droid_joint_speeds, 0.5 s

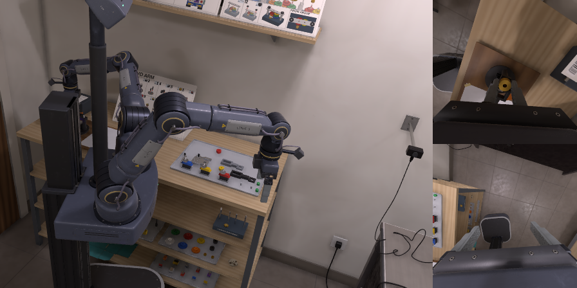R joints -16 31 -7 71 -16 82 13, 527 -188 360, 0 0 -100, 0 -100 0, 110. L joints 111 53 -52 63 58 72 21, -317 608 125, -1 0 -100, -3 100 0, 26. Torso joints 583. Base. Camera 272 -1218 1136, 7 85 -52, 99 -1 13

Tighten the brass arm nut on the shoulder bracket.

[0.00, 0.00, 0.00, -0.01, 0.00, 0.01, 0.00, 0.00, 0.10, -0.09, 0.27, 0.01, -0.21, -0.11, -1.90, 0.87, -0.003, 0.000, 0.000, 0.000]
